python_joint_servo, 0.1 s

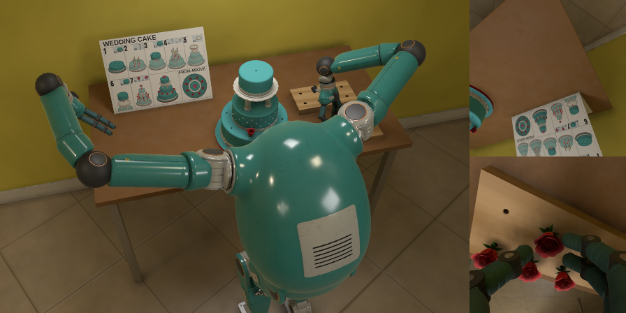R joints 120 93 -110 122 -80 78 -64, 365 -349 787, -26 -10 -96, 37 -93 -1, 29, tips 0 -24 145, 12 22 147, -12 23 147. L joints 89 119 -55 83 -55 87 41, 450 540 1025, 25 -24 -94, 69 72 0, 126, tips 0 102 126, 12 -101 129, -12 -102 128. Torso joints 371. Base. Camera -726 485 2104, 61 -24 -76, -37 -93 0
right.servo_j([2.089, 1.631, -1.915, 2.124, -1.395, 1.353, -1.119])
right.gripper.move(0.029)
right.move_thumb(0.000, -0.024, 0.145)
right.move_index(0.012, 0.022, 0.147)
right.move_middle(-0.012, 0.023, 0.147)
left.servo_j([1.555, 2.070, -0.956, 1.449, -0.960, 1.524, 0.723])
left.gripper.move(0.126)
left.move_thumb(0.000, 0.102, 0.126)
left.move_index(0.012, -0.101, 0.129)
left.move_middle(-0.012, -0.102, 0.128)
torso.move(0.371)
base.move(0.000, 0.000, 0.000)

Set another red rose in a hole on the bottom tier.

right.servo_j([2.051, 1.614, -1.917, 2.117, -1.421, 1.319, -1.113])
right.gripper.move(0.021)
right.move_thumb(0.000, -0.019, 0.145)
right.move_index(0.012, 0.016, 0.147)
right.move_middle(-0.012, 0.018, 0.147)
left.servo_j([1.553, 2.070, -0.960, 1.452, -0.959, 1.519, 0.723])
left.move_thumb(0.000, 0.102, 0.125)
left.move_index(0.012, -0.103, 0.129)
left.move_middle(-0.012, -0.102, 0.129)
torso.move(0.372)
